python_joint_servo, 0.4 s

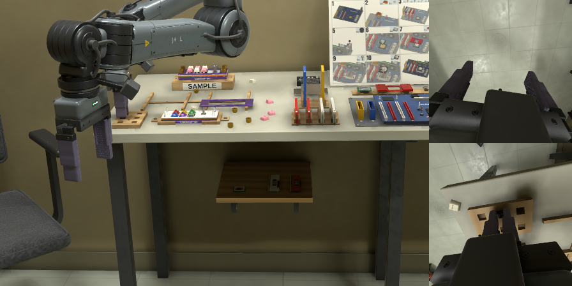R joints 26 -2 -35 51 -38 -70 52, 470 -26 29, 0 0 -100, 28 -96 0, 12. L joints -1 2 70 101 5 -103 -75, 166 627 169, 0 0 -100, 0 -100 0, 94. Torso joints 583. Base. Camera -470 1595 616, 36 -87 -35, -93 -37 -5
right.servo_j([0.447, -0.040, -0.604, 0.890, -0.661, -1.215, 0.915])
right.gripper.move(0.012)
left.servo_j([-0.009, 0.037, 1.218, 1.761, 0.092, -1.794, -1.307])
left.gripper.move(0.094)
torso.move(0.583)
base.move(0.000, 0.000, 0.000)

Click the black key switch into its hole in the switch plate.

right.servo_j([0.445, -0.040, -0.603, 0.892, -0.661, -1.217, 0.917])
right.gripper.move(0.000)
